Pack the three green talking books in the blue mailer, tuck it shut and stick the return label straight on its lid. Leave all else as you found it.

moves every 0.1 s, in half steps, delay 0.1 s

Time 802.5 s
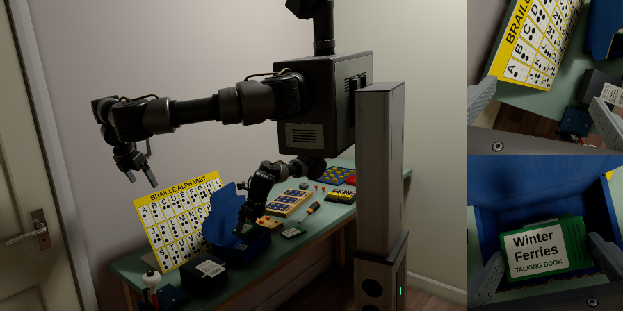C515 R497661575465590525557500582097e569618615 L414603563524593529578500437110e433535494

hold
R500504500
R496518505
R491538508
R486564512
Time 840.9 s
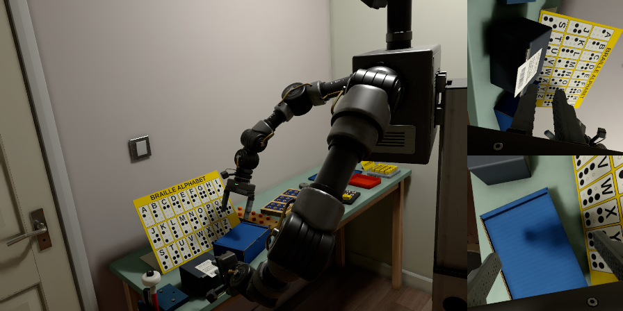C515 R487650583468590471429497570109e560550617 L472656506455528585480404521020e523589409

R500498500500500500460 L503508508
R500498500500500500460 L508520515
R500500500500500500460 L511540526500502500500
R500500500500500500460 L513552533499502501500
R500500500500500500460 L508550539
R500500500500500500460 L502540537500502500500
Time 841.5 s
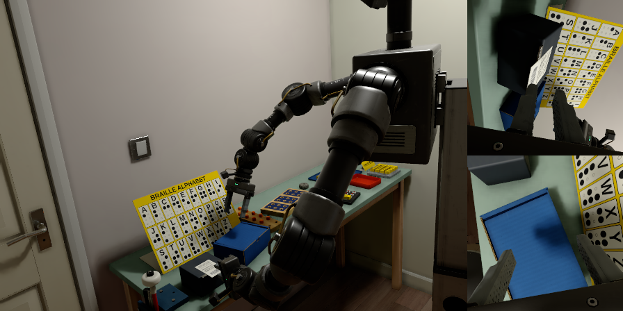C515 R487650583468590471429497570069e560550617 L474662510456528585480404521020e524595414

R500500500500500500460 L490524532
R500500500500500500464 L486514528
L483504519
L488502513
L493500507
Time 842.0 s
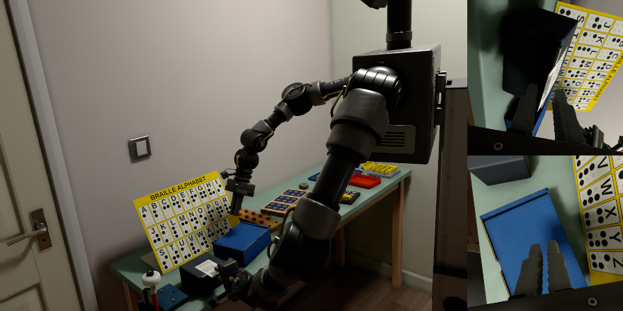C515 R487650583468590471429497570006e559550617 L472668518457528586480404521020e524600423

hold
hold
hold
L500500500500500500480
hold
hold
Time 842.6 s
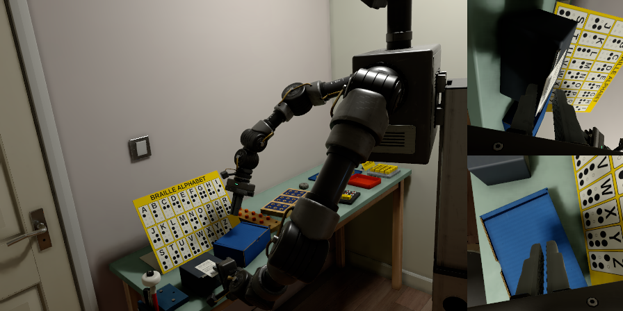C515 R487650583468590471429497570006e559550617 L471668519457528586480404521017e524600424

hold
R500502500 L501504499e491494498
L501496499
L501480499
L501460499
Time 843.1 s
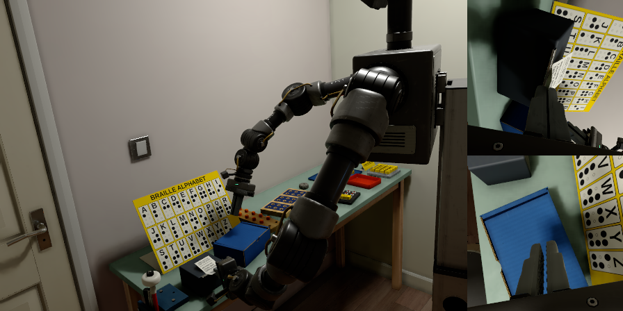C515 R487650583468590471429497570006e560551617 L471667519457527586481404521000e523600423

L503446503
L508438509
L517446532500496500500
L529464561500492500500
L543486587500490500500
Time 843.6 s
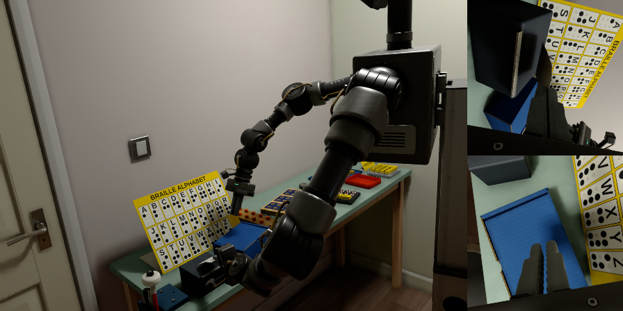C515 R487650583468590471429497570006e559550617 L473655522455528585480404521000e520595419

L551496602500488500500
L556502609500488500500
L558504609500488500500
L556504609500486500500e534558594
L555506606500486500500
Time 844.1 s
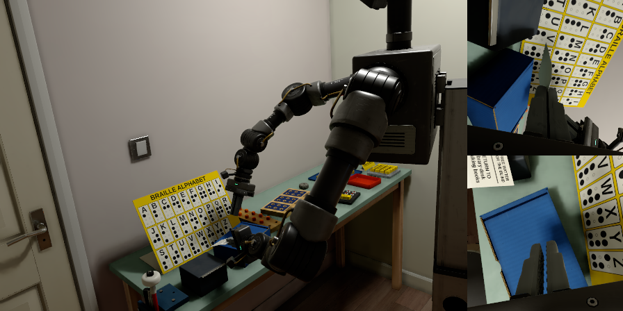C515 R487650583468590471429497570006e559550617 L484654544448528581478404520000e525606432

L556506609500486500500
L557506607500488500500
L549502595500488500500
L538502572
L525502544500494500500
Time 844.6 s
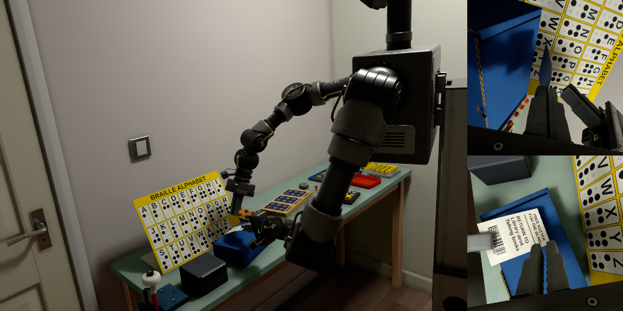C515 R487650583468590471429497570006e559550617 L497655571439528575476404517000e538619460

hold
L502500504
hold
hold
R501506501 L501506501
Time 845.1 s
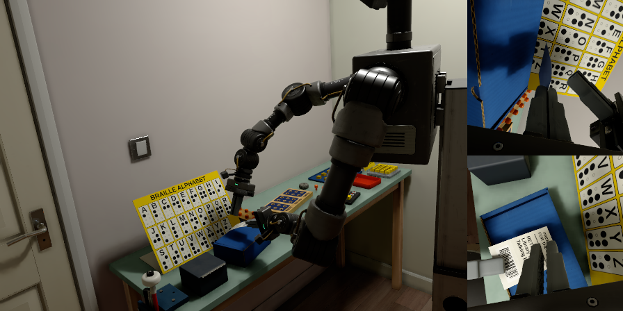C515 R487650583468590471429497570006e559550617 L499656575438528573476404516000e540619463

R501514501 L500514503
R501526501 L497526503
R499534501 L496532504
R499544501e503546481 L499536501
R499552501e504554474 L503534500
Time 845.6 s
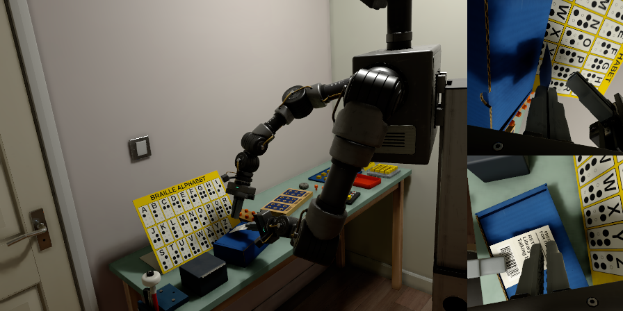C515 R487654584468590471429497570006e560554615 L499660575438528574476404516000e541620465

R501554501e504552471 L505528497
R501552501e501546469 L505520497500502500500
R501544499e501538472 L503514497
R500534500e503532476
R499524499e500522479
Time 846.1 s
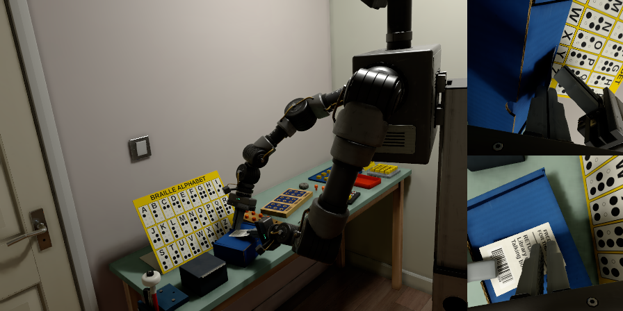C515 R487666584468590471429497570006e561565609 L500666575439528574476404516000e543620467

R499514501e501514487
R501512501501500499500e501510490 L500502500
L500502500
hold
hold
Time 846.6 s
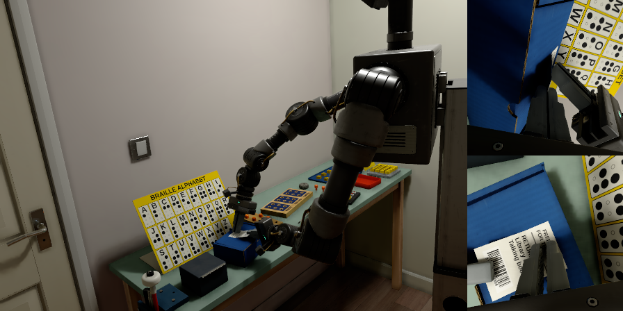C515 R487669584468590471429497570006e561568606 L500666575439528574476404516000e543620467

L500500500499500499513
hold
hold
hold
R501510501 L500500500
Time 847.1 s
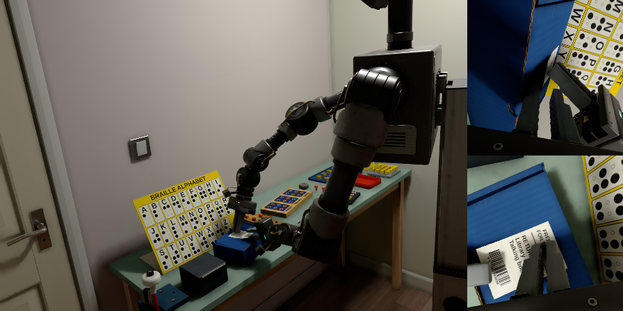C515 R487669584468590471429497570006e561568606 L500666575439529574476405517013e543620467

L508496491
R501508501 L519492476
R503500500 L536490454
R510492495 L546486437e512502436
R525490484 L545480425e509496424
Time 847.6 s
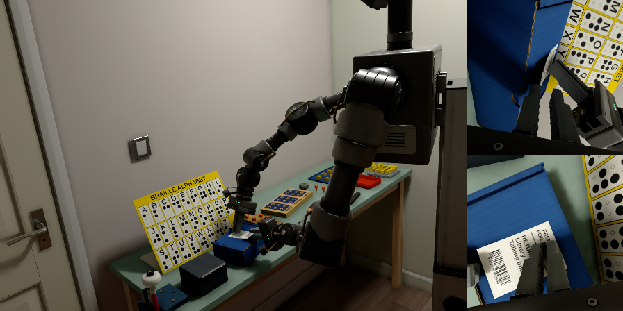C515 R487669584468590471429497570006e561568606 L503665571439529574476405517013e544621462

R540494474 L536474427e504492426
R537508477 L522476442e502492440
R519516488 L511482461e499494462
R505516497 L502490480
R500508500
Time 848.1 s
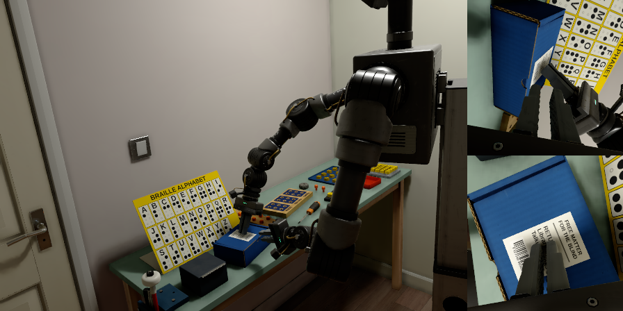C515 R494669580468591472429497570006e562566612 L511660556439529574476405517013e545620446

R503500500
R510490495
R525490484
R537494474
R535508475
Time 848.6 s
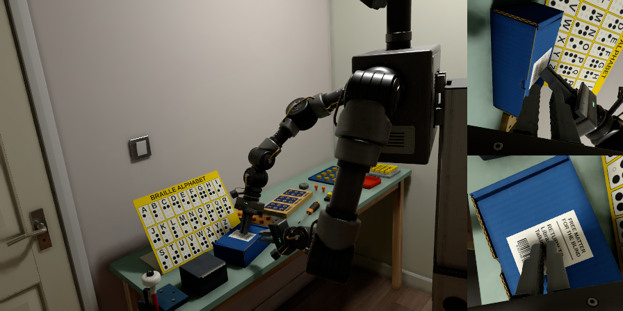C515 R496668578469591472429497570006e563564616 L511660555439529574476405517013e545619446

R519518488
R505518497
hold
R500510500
hold
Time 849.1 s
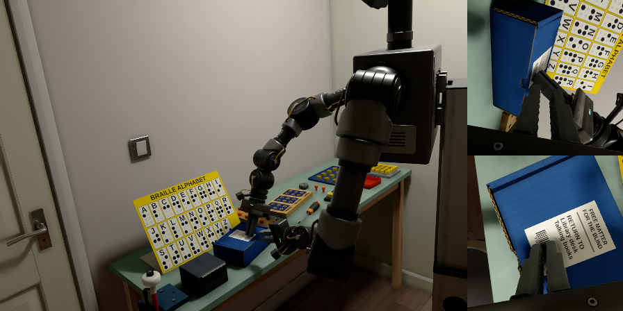C515 R500669575468590472429497570006e564565616 L511659555439529574476404517013e545619446

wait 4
L497502500
hold
hold
hold
R501490501500500500540 L490484491500500500540
R506466505500500500540 L480464477500500500540
R516430515500500500540 L466438457500500500540
R534406525500500500534 L463422443500500500534
R547392534 L466424445
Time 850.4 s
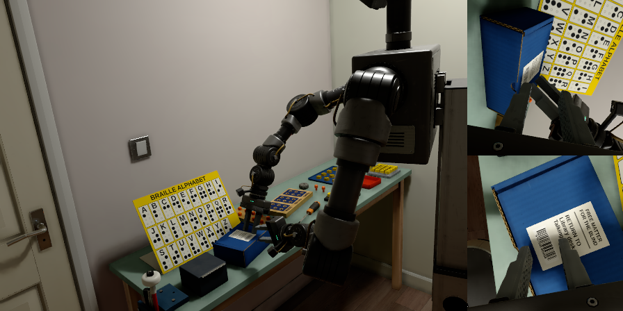C515 R501664576468591472429497570040e565561621 L508654551439529574475405517040e542617440

R554396538 L474442460
R546414536 L485468481
R534440528
R519468515
hold
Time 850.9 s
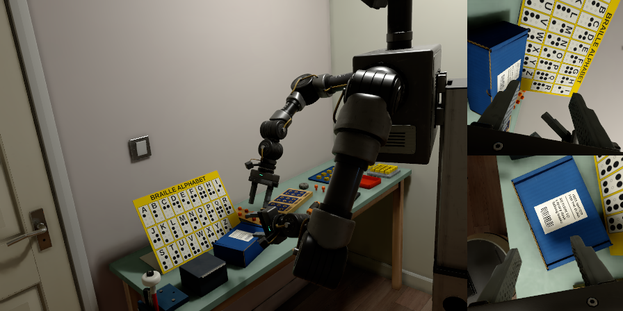C515 R511642584468590472429497570060e572544637 L502642543439529574476405517060e536611430

hold
hold
hold
hold
L503500500
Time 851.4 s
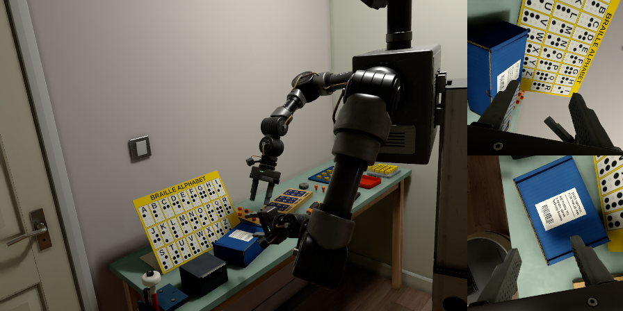C515 R512640585468590472429497570060e573542638 L502642543439529574476405517060e536611430

hold
L503500500
hold
hold
hold
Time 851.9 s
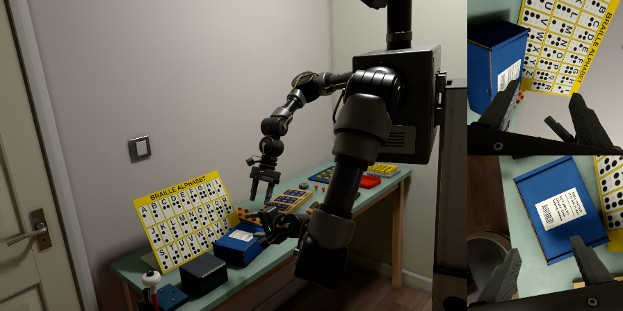C515 R512640585468590472429497570060e573542638 L503642543439529574476405517060e536611431

hold
hold
hold
hold
hold
